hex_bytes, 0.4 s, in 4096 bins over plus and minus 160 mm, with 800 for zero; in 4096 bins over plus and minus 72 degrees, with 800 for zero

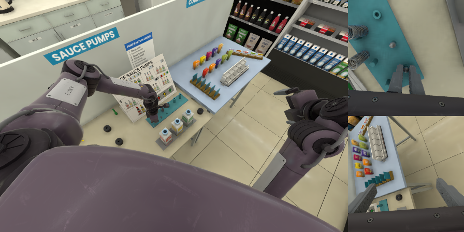R 411 389 260, 20 77 61, 44 49 -75, 110. L -129 771 408, 0 100 0, 21 0 -98, 10. Base. Camera 1580, 0 87 50, 100 0 0

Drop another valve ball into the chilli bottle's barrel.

80080080080080080000080280676E80680280FF03800800800
